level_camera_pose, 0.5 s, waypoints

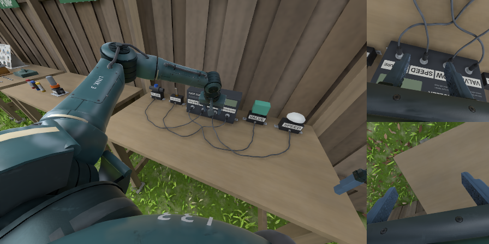R 486 362 111, 0 100 0, -82 0 58, 110. L 150 353 529, 22 87 43, -91 2 42, 60. Base. Head 35 39. Camera 1344, 0 63 78, 100 0 0
R621590278500600500418500558110 L538588382522587543409502542060 B500500500 E500500

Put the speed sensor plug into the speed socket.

L535585377521588543409501542060
